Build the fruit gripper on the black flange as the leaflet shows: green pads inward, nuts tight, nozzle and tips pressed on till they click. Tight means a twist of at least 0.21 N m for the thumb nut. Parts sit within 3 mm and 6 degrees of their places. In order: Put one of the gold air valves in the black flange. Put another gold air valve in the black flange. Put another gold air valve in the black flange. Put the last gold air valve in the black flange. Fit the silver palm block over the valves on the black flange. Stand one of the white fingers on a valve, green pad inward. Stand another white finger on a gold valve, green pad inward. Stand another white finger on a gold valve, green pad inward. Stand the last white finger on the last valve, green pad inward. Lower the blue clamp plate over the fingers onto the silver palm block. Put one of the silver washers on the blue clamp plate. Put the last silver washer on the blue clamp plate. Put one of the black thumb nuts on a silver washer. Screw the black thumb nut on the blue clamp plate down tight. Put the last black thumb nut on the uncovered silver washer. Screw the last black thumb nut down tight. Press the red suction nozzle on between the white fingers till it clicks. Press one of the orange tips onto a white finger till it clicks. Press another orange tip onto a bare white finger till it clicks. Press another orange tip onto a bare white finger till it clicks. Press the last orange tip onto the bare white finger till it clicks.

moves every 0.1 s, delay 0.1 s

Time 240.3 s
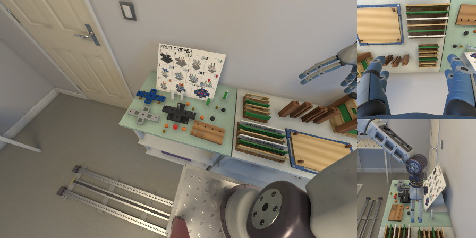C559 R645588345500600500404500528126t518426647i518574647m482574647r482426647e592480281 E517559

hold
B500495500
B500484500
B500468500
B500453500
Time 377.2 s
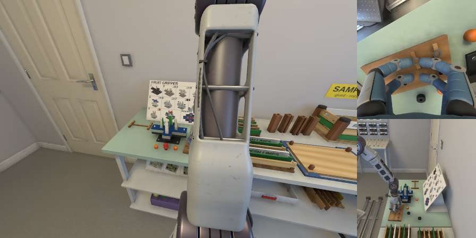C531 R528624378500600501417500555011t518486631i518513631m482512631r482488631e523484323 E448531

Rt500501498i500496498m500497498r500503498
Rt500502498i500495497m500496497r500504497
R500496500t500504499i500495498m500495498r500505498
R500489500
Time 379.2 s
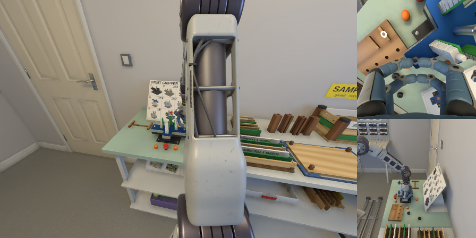C531 R513608403500600501430499571008t518487631i518511631m482507629r482493629e516487328 E448531

Rt500501499m500501500r500499500
hold
Rt500502499r500501500
R500501501500500499500i500497499m500499500
R500503502500500497500t500503498i500496498m500498499r500502499
R500504502500500497500
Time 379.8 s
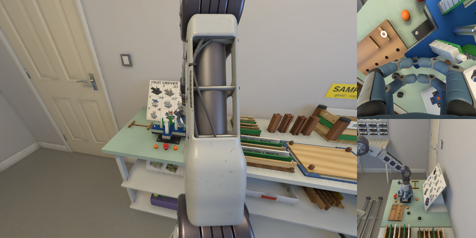C531 R513608403500600501430500571008t518487631i518511631m482508630r482493630e516487328 E448531

R500505501i500497498
R500504500t500502499m500499500r500501500
Ri500496498
Rt500504499i500495498m500497499r500503499
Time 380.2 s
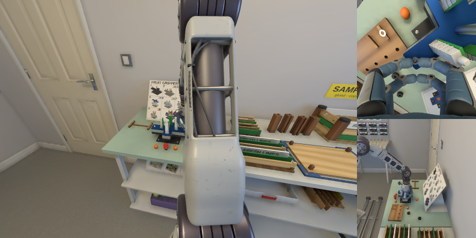C531 R513609404503600501430501571008t518487630i518511630m482507629r482493629e515488329 E448531

hold
Rt500503498m500498499r500502499
Ri500496498m500499499r500501499
Rt500502499i500497499m500500499r500500499
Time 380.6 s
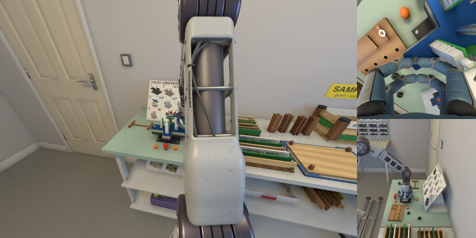C531 R513610404503600501430501571008t518487631i518511631m482507629r482494629e515488329 E448531

R500501501i500498499m500501500r500499500
R500503501t500501499
Rt500502499i500497499
Ri500496498m500498499r500501499
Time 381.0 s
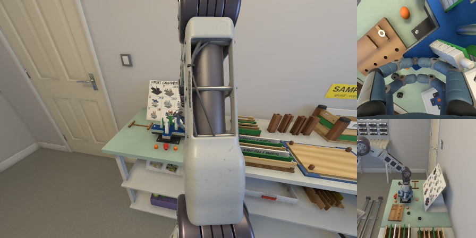C531 R513610404503600501430501571008t518487631i518510631m482508629r482492629e515488330 E448531

Rt500503498r500502499
Rm500497499r500503499
hold
Rt500502499i500498499m500499500r500501500
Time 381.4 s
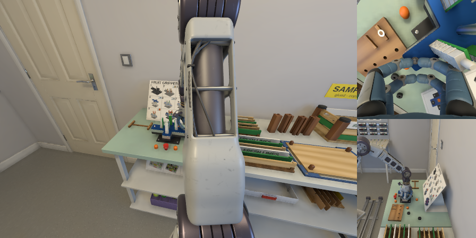C531 R513610404503600501430501571008t518487631i518510631m482507629r482493629e515488330 E448531

Rt500500501i500499500m500501500r500499500
Rt500499500i500501500
Rm500501500r500498500
Rt500498500i500502500m500502500
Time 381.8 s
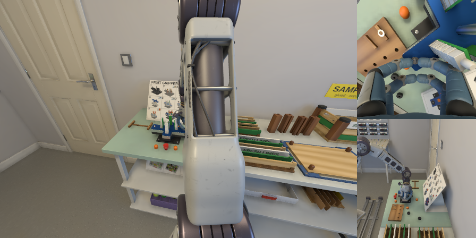C531 R513610404503600501430501571009t518486631i518511631m482508629r482492629e515488330 E448531

Rt500498500i500502500r500498500
Rt500495500i500506500m500507500r500494500
Rt500493500i500509500m500511501r500489501
Rt500494500m500511501r500490501
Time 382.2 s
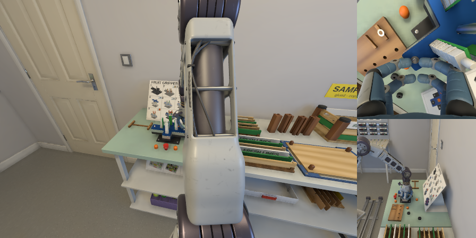C531 R513610404503600501430501571014t518484631i518513631m482510629r482490629e515488330 E448531

Rr500493501
hold
Rr500498500
Rt500501500
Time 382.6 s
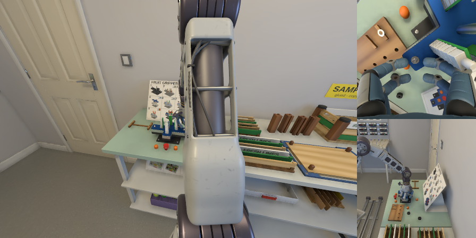C531 R513610404503600501430501571027t518478631i518521631m482521630r482480630e515488330 E448531

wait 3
R500496500
R500488500
R500476499
R501463498499499500500
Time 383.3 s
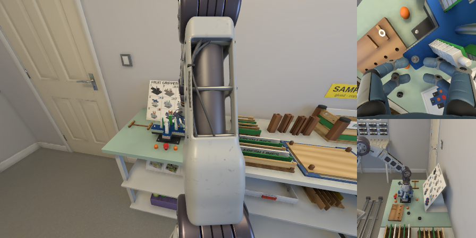C531 R513607404503600501430501571026t518479631i518521631m482521630r482479630e515487327 E448531

R502462488499492500500
R505473473499482501500
R506491459499475502500
R507509454499471502500
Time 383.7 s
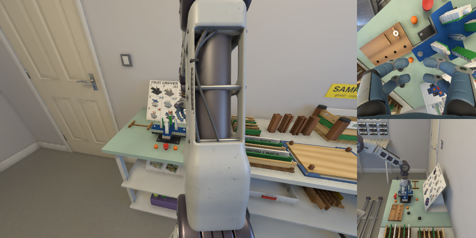C531 R514595399502600500422502562026t518479631i518521631m482521630r482479630e516482318 E448531

R506526460499474501500
R505539472499482501500
R503543485499490500500
R501539493500496500500
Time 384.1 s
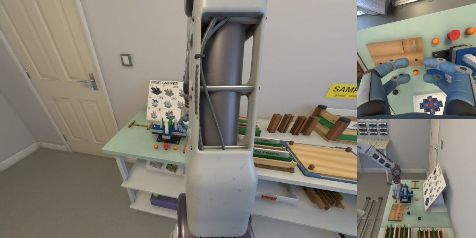C531 R516604383500600500405500532026t518479631i518521631m482521630r482479630e518479311 E448531

R500530498
R500520500
R500511501
hold
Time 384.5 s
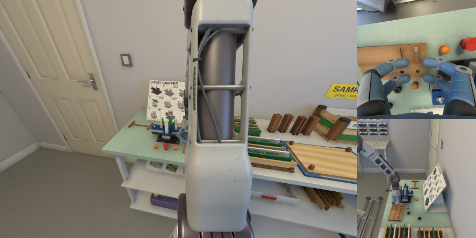C531 R517617381500600500404500528026t518479631i518521631m482521630r482479630e518482319 E448531

hold
hold
R500500500
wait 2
R500507499
R499514499
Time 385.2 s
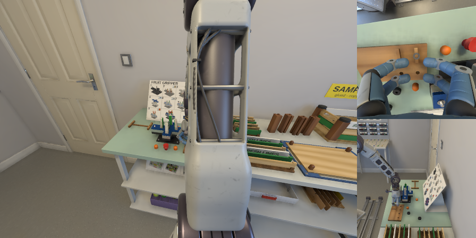C531 R517618381500600500404500528026t518479631i518521631m482521630r482479630e518483320 E448531

R499517499
R499513500
R500507500
hold
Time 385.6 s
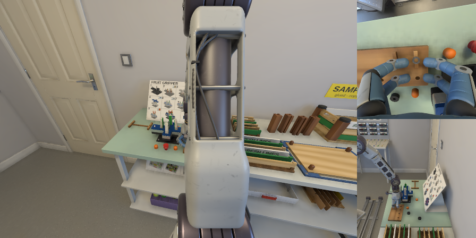C531 R517623381500600500404500529026t518479631i518521631m482521630r482479630e518485324 E448531

hold
hold
Rt500504500i500496500m500497500r500503500
Rt500506500i500495500m500495500r500505500
Ri500495500
